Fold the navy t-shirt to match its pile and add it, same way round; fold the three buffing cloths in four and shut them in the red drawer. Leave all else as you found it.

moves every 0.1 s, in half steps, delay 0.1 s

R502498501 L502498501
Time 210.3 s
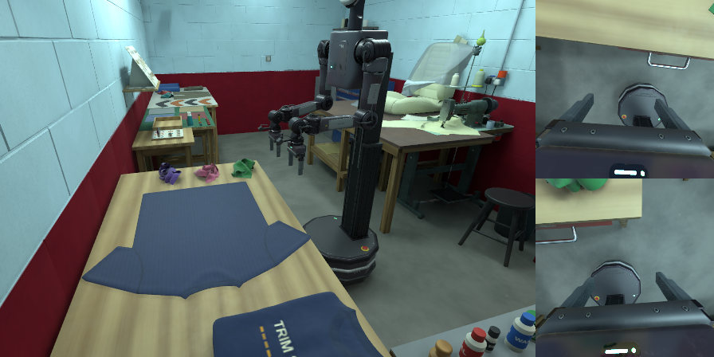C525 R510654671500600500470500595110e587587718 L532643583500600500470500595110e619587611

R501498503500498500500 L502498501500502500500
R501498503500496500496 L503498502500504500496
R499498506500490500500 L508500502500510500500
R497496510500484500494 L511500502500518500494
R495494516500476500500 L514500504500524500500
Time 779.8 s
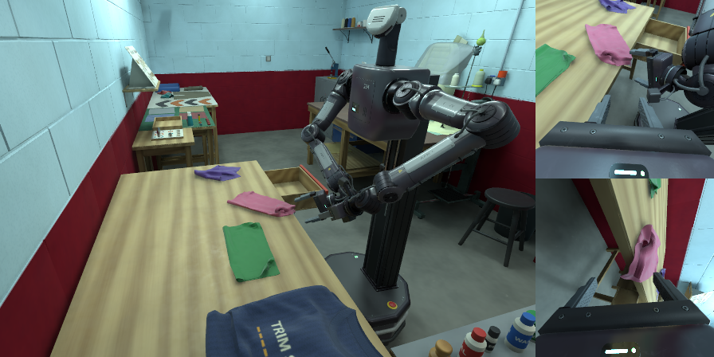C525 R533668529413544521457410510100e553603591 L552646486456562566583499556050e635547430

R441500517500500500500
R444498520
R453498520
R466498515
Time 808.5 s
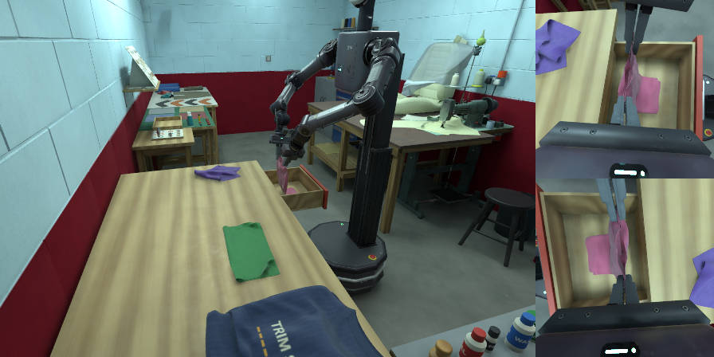C525 R512650632490594466405481475003e540559724 L520647607467586540593520532002e594553536

R469534490 L467534486497500494500
R469536490502500496500 L468536487496500495500
R471538491502500496500 L470538488496500495500
R474538490502500496500 L475538488496500495500
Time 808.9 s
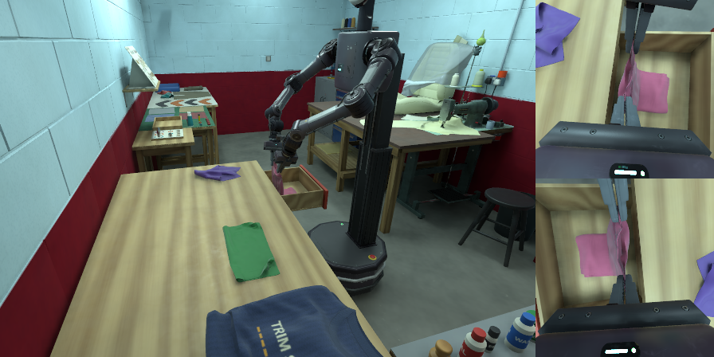C525 R505658630493594468404485475003e539561715 L512656605471588539594517531002e587555543

R483536493 L489536491496500498500
R497532496501500503500 L507532495496498503500
R521526503501500507500e506508494 L528528499494498506500
R540522506501500510500 L545524502493498508500
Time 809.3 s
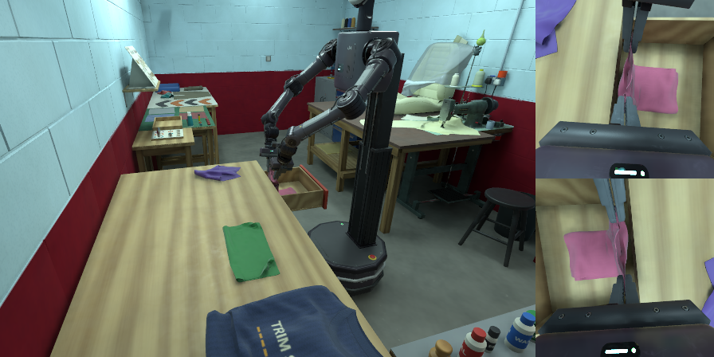C525 R501667628494595468404486475003e539563707 L509664603472589537594516531002e584558549

R548520508501502510500 L552522506495496509500
R550520509501502510500 L549524506493496508500e525510488
R547520510501502510500 L545524506493498508500
R543522510500502509500 L542524507493498508500
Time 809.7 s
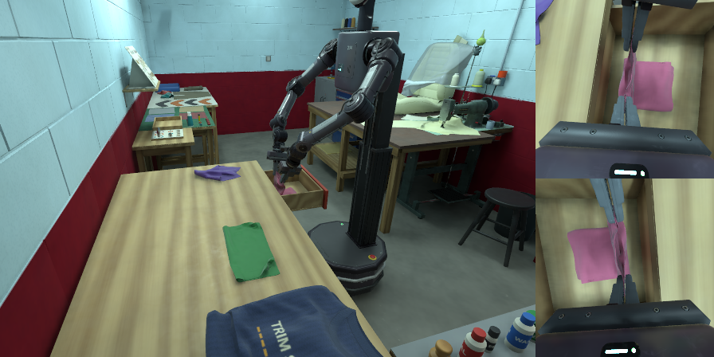C525 R511671629487594469405479475003e543566711 L519670604466588532592523532002e590561546

R540522511500502509500 L542526507494498506500
R540522511500502509500 L540526506494496506500
R540524511498502508500 L539528508494498506500
R537526511498500508500 L537528507494498506500
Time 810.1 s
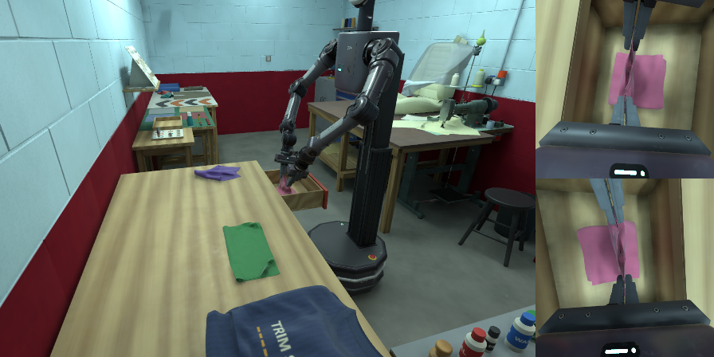C525 R520677630481593469407473477003e547569715 L527676605462588528590529532002e595564546

R531524510499500506500 L529524505494498506500
R521518507500502504500 L522520505495498504500
R515512506500500504500 L514514503
R509506505 L509508500499498502500
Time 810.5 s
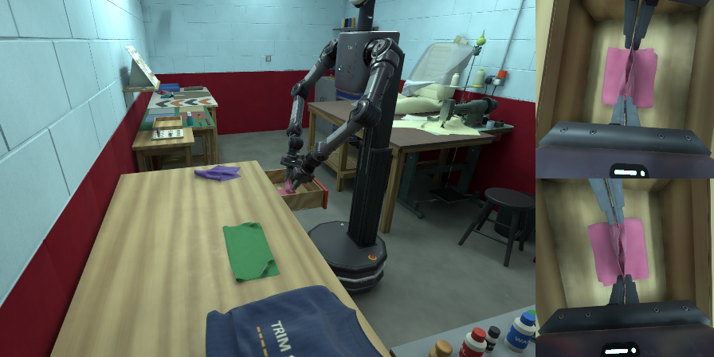C525 R526682632476592468408468478003e550572716 L533681607458587525589534532002e598568547

L504504500
R503500504
hold
hold
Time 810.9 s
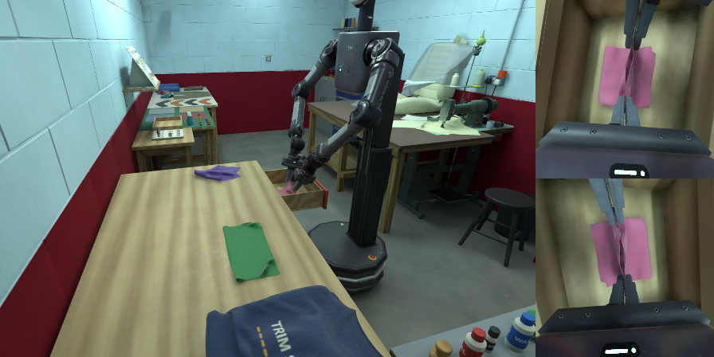C525 R527683632475591467408467478003e551572716 L534683607457587525588534532002e599568548

R505502503503500495500 L506500501500502496500
R511504506503500490500 L512502502501502489500
R515504506505498487500 L514504503503502486500
R517506507507498483500 L518506505504504484500
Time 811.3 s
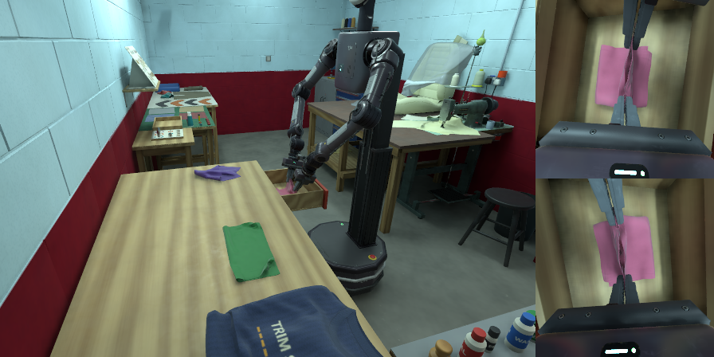C525 R529684633480593469407472477003e551572716 L536683608462589526590529532002e598568548

R516504504507498483500 L518504505504504484500
R513502505503500486519 L514502503505502487520
R509500505
R505500503501500498500 L504500500499500497500
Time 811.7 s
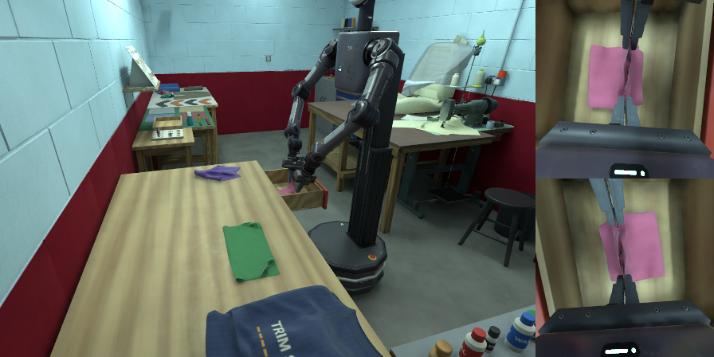C525 R532685633490595472405483476003e551572714 L539685609472591530593519530002e597568549

hold
hold
hold
hold
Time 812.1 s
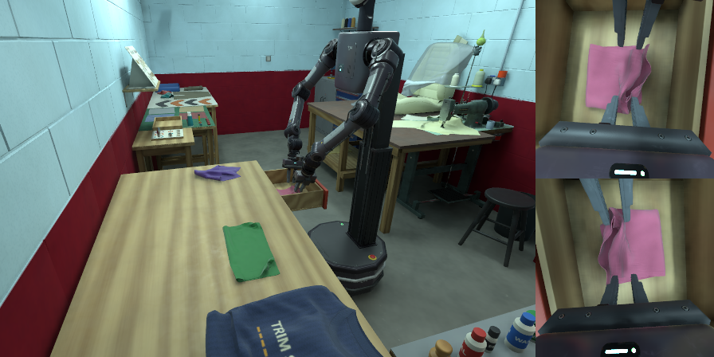C525 R532685634490596472405483475022e551572714 L539685609472591530594518530022e597568549

hold
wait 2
R504498500 L504498502
R508498502501498498500 L507498504501500498500
R511498504502498496500 L511498504502500496500
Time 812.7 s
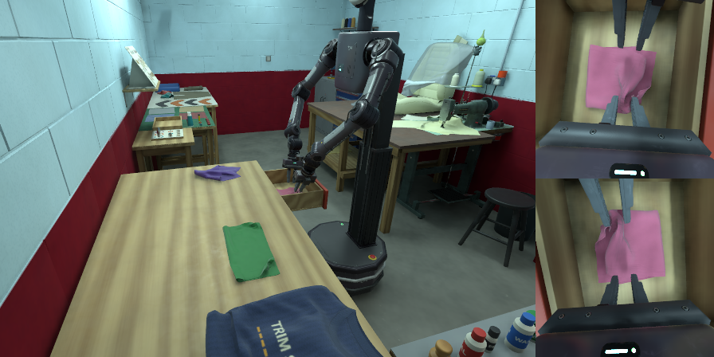C525 R532685633491596472405483475022e551572714 L539685609473591530594518530022e597568549

R513494505500500496500 L514494503502502496500
R518494505500500496500 L518494505502502496500
R519492506 L519492506
R523488508502500496500e496494507 L523488508500500496500e499492493
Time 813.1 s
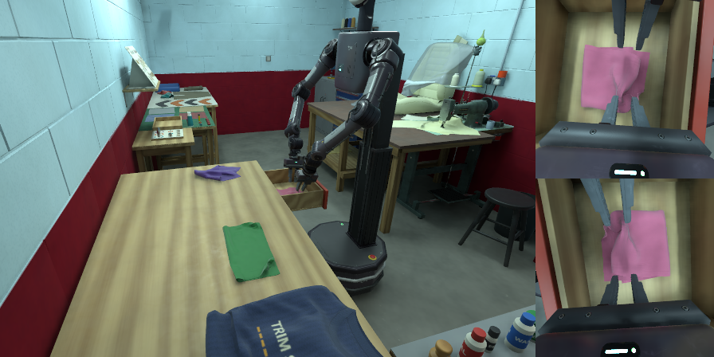C525 R535684634494596473404487474022e551572715 L542684610475592531594515530022e597568548

R526482510502500496500 L526482507500500496500e500488488
R524476506502500496500 L526476507502502496500
R518468508499500497500 L521468503
R510458510494498499500 L511458497502500501500
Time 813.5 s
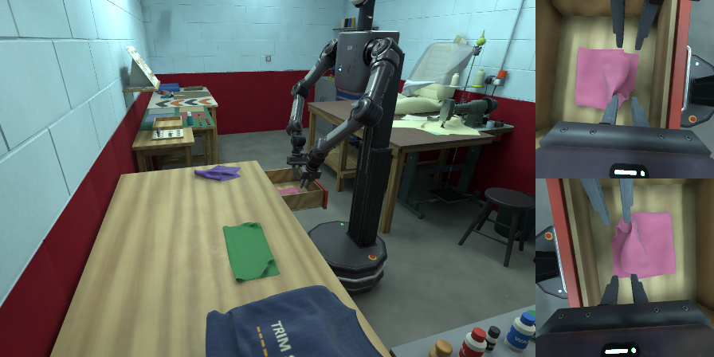C525 R540679636496596474404489474022e550571718 L548679611478592532595512529022e599565545

R499448518491500500500 L507448488503498504500
R495442522490500501500 L509442480504500505500
R497454519493500501500 L507452483503500504500
R498470512496500500500 L504470489501500503500
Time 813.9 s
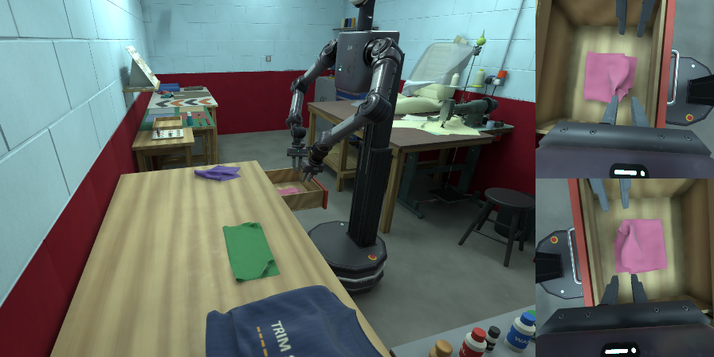C525 R540668640496595468404487475022e550566728 L549668608476591534594514530022e603560537

R499486506 L503486495
hold
hold
hold
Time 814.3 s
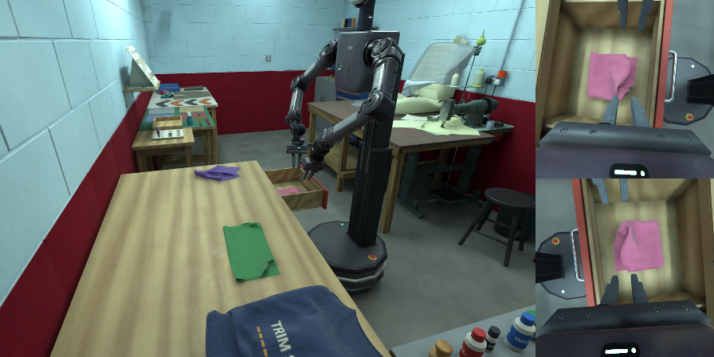C525 R540666641496594467404487475022e550564732 L549665607475591534594515530022e605557534

R499496502 L497502501500498500485
R496492503 L490506501498496499500
R491488504 L478510502496492495500
R485484506 L470516501493490492500
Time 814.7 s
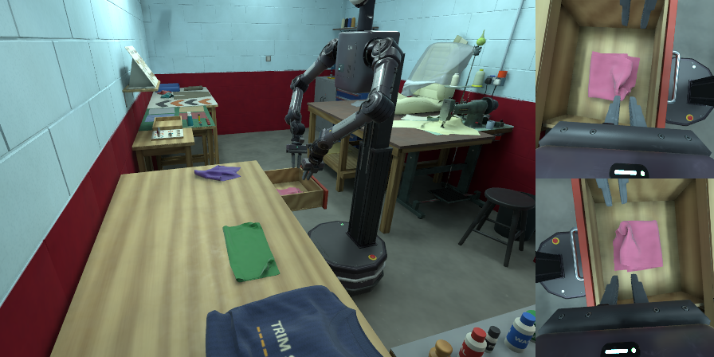C525 R539665641496594467404487475022e550564732 L548667607475591533594514532008e604558535

R480478507 L461522501490486490500
R478474506 L458528502488484489500
R476472507 L460534503488484489500
R476472507 L463538505491488491500
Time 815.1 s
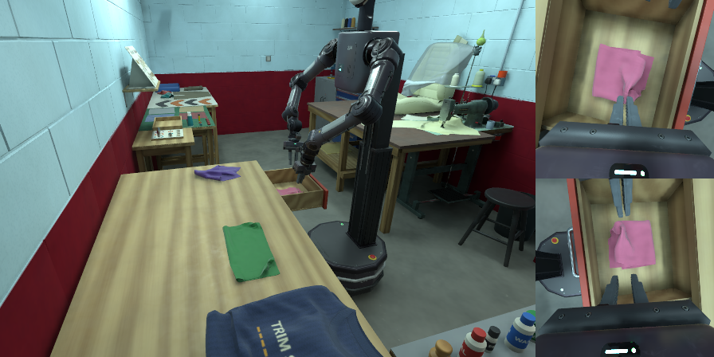C525 R534660642496594467404487475022e548562733 L539672607480595523591509541005e597562543

R478472506 L469542506496494495500e462518552
R478472506 L474546506498498499500e467516552
R481476506 L477546504e476518551
R486482504 L486544504e484520546
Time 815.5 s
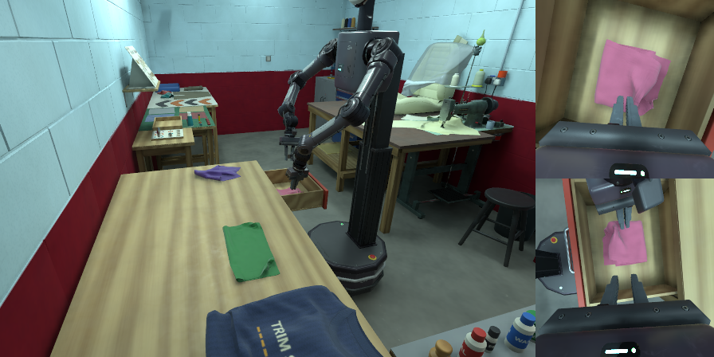C525 R529654644496594467404487475022e547558735 L532683608482596520589507545005e589567554

R489486503 L496538503
R494490503 L504532500
R497492501 L512522500
R500494500 L515512501
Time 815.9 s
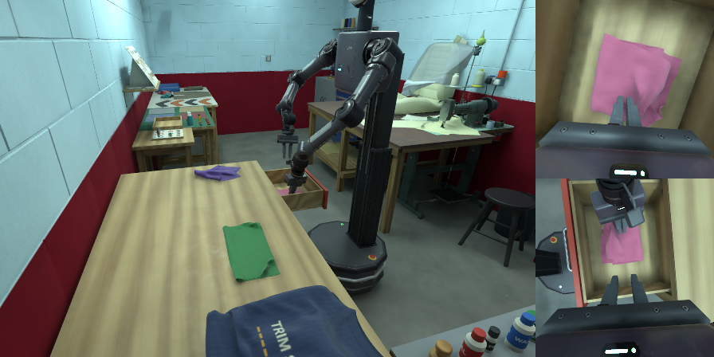C525 R526652645496594467404487475022e546557736 L531691609482596520589507545005e587570562

R500496500 L521506500
R500498500 L526502498
L527498497500500500497
L525498500
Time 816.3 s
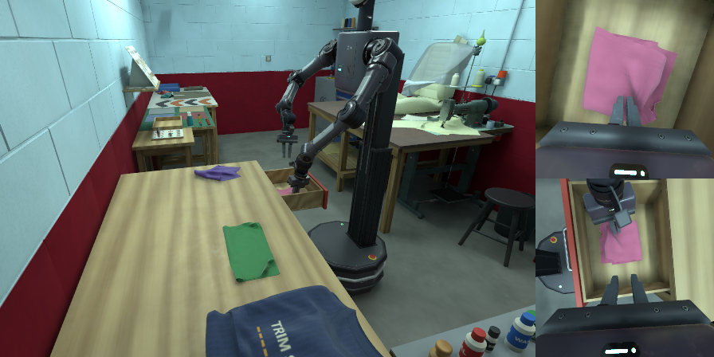C525 R526651645496594467404487475022e545557736 L535692609482596520589508545005e589571561

R500498500 L521498500
L516498500
L512498500500500500507
L508500498
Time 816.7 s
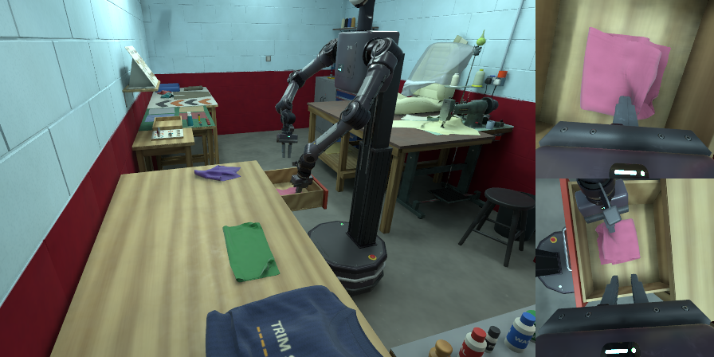C525 R525651645496594467404487475022e545557736 L539692609482596520589508545000e591571559

hold
hold
hold
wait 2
L500492500499500497500
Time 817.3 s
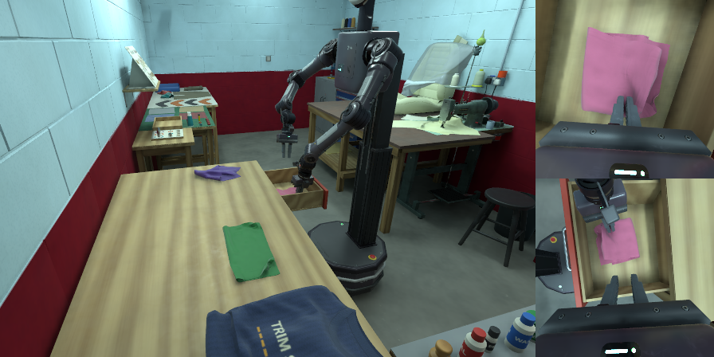C525 R525651645496594467404487475022e545557736 L539692608482596520589508545004e592571558

L498486499497500494500
L498478499494500490500
L504472497493500487500
L509470496497500489500
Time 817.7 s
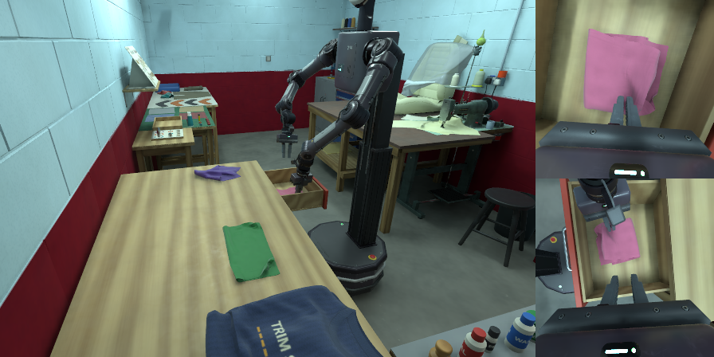C525 R525651645496594467404487475022e545557736 L539689608488598517589504545004e590570558

L516470495497500494500
L520474497
L522480498
L515488497
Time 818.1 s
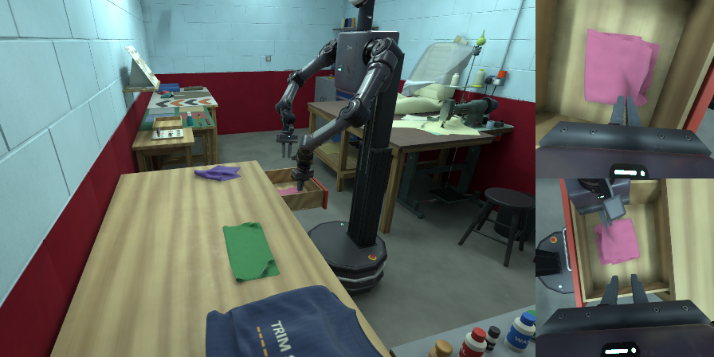C525 R525651645496594467404487475022e545557736 L542683608492599515590501544004e590568555

hold
hold
hold
hold
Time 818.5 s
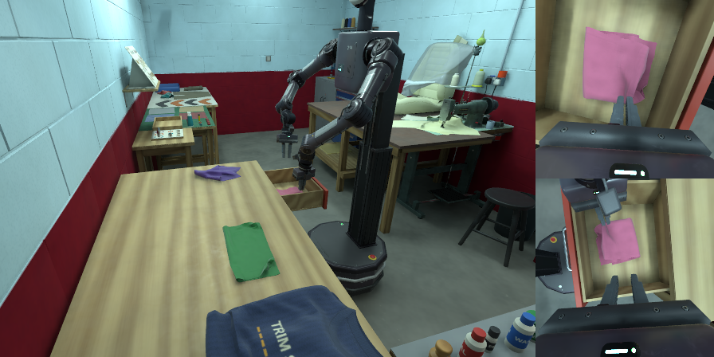C525 R525651645496594467404487475022e545557736 L543682607492599515590501544004e591568553

hold
L500500500
hold
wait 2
R505506496500500500485 L501498498502502501500
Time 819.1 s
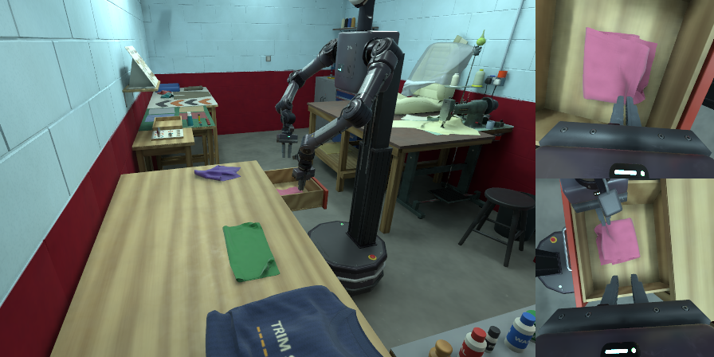C525 R525651645496594467404487475022e545557736 L543682608492599515590501544004e591568553

R506514489e492504482 L498498499
R506528481503500499500 L494496499502504501500
R505540471504498497500 L491494500502506501500
R508552465504498497500 L489494499502508501500
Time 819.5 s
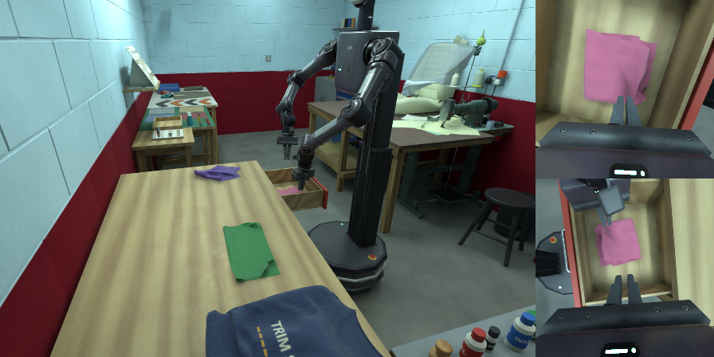C525 R526654642497594467404488475003e544558733 L542682607491598516590501543004e591567553

R508560461505500496500 L488496498503510504500
R508562461506500497500 L486496497504510505500
R506560464506498497500 L486496497503510504500
R502554471506498497500 L486496497503510504500
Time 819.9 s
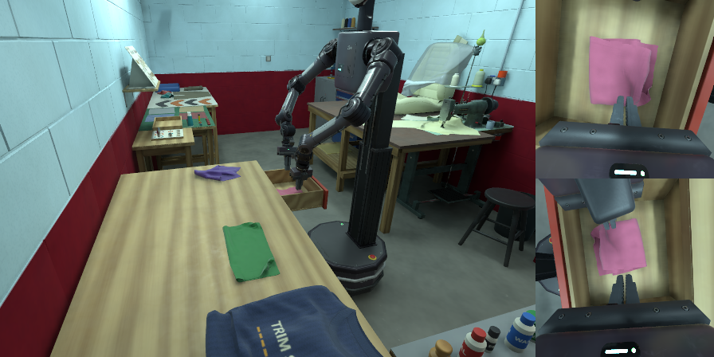C525 R527667634500596471404492474004e544565719 L539681607491598519593502536004e589566553

R498550478505500496500 L487498499503510504500
R496546486504500497500 L487500499503508504500
R493542492504500497500 L488504500504506502500
R491536495 L489516499502504501500
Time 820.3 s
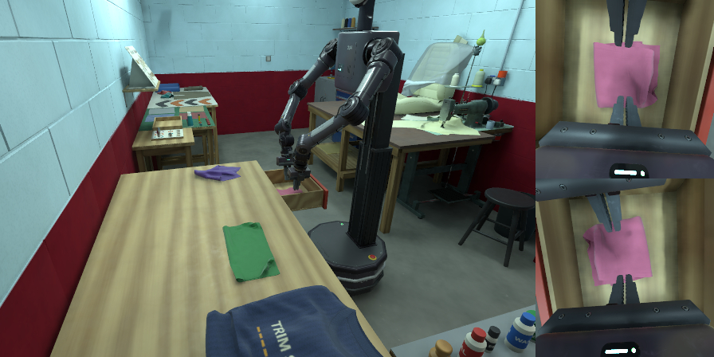C525 R527679629503597475404496473004e545569706 L536681606490597521595504530004e588566554

R488532498 L490528497
R488530500 L492534498
R491526500 L494534499
R494522499 L496528500
